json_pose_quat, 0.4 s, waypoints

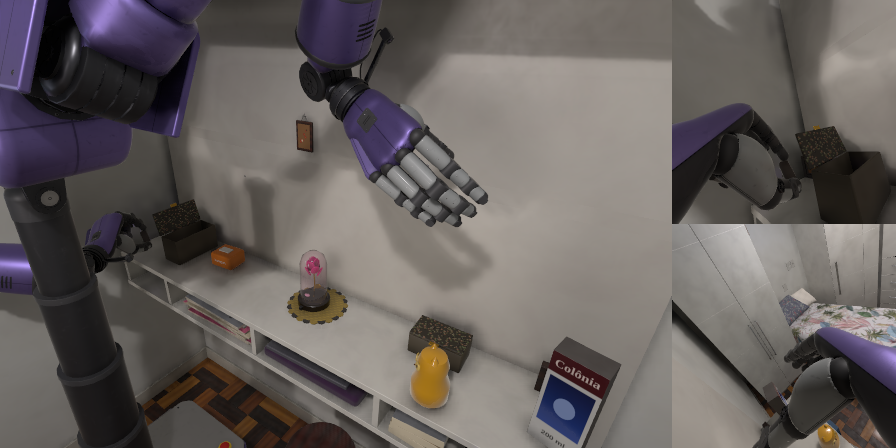R 479 -748 561, 52 -64 -57, -82 -57 -12, 168, tips 26 -19 216, 37 182 218, 7 183 219, -22 184 213, -49 181 180. L 397 356 122, 78 27 -56, -29 -64 -71, 26, tips 27 -47 218, 26 -119 220, 11 -79 110, -18 -75 98, -39 -73 89. Camera -253 -969 800, 74 51 -43, 57 -82 1
{"right": {"position": [0.479, -0.748, 0.561], "rotation": [0.169, 0.771, -0.434, 0.434], "gripper": 0.168, "thumb": [0.026, -0.019, 0.216], "index": [0.037, 0.182, 0.218], "middle": [0.007, 0.183, 0.219], "ring": [-0.022, 0.184, 0.213], "little": [-0.049, 0.181, 0.180]}, "left": {"position": [0.397, 0.356, 0.122], "rotation": [0.296, -0.831, 0.302, -0.361], "gripper": 0.026, "thumb": [0.027, -0.047, 0.218], "index": [0.026, -0.119, 0.220], "middle": [0.011, -0.079, 0.110], "ring": [-0.018, -0.075, 0.098], "little": [-0.039, -0.073, 0.089]}}

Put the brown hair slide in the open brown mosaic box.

{"right": {"rotation": [0.168, 0.771, -0.434, 0.434], "thumb": [0.026, -0.018, 0.216]}, "left": {"position": [0.399, 0.326, 0.152], "rotation": [0.411, -0.772, 0.426, -0.234], "gripper": 0.009, "thumb": [0.029, -0.057, 0.216], "index": [0.027, -0.110, 0.218], "little": [-0.037, -0.072, 0.090]}}
